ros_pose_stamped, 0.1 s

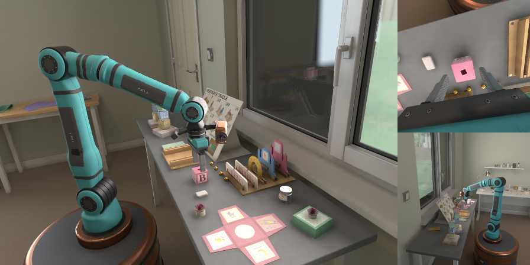R 430 -329 76, 0 0 -100, 18 98 0, 71. Base. Camera 1 -1142 553, 45 82 -35, 86 -50 -7
pose: {position: {x: 0.4303, y: -0.3295, z: 0.0757}, orientation: {x: -0.089, y: -0.996, z: -0.001, w: 0.001}}
gripper: {position: 0.0710}
base: {forward: 0.0000, left: 0.0000, turn_left: 0.000}

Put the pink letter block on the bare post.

pose: {position: {x: 0.4308, y: -0.3291, z: 0.0675}, orientation: {x: -0.089, y: -0.996, z: -0.001, w: 0.001}}
base: {forward: 0.0001, left: 0.0002, turn_left: 0.000}
